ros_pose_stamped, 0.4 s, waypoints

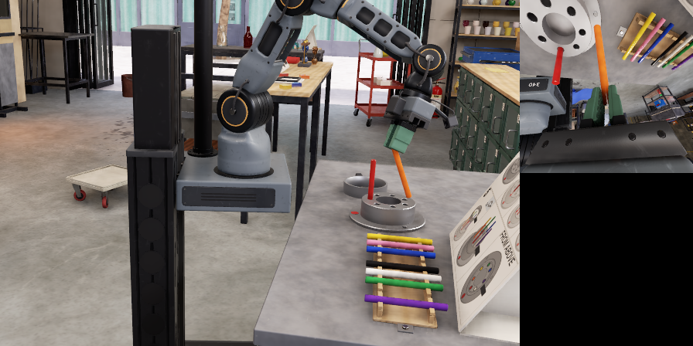R 385 -262 1047, -35 -23 -91, 34 -93 11, 11. Base. Camera 60 -1481 1330, 3 96 -28, 100 -2 3
pose: {position: {x: 0.3855, y: -0.2623, z: 1.0466}, orientation: {x: 0.964, y: 0.158, z: -0.197, w: 0.088}}
gripper: {position: 0.0105}
base: {forward: 0.0000, left: 0.0000, turn_left: 0.000}

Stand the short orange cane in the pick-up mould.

pose: {position: {x: 0.3912, y: -0.1706, z: 1.0393}, orientation: {x: 0.899, y: 0.224, z: -0.365, w: 0.092}}
gripper: {position: 0.0000}
base: {forward: 0.0001, left: 0.0000, turn_left: 0.000}
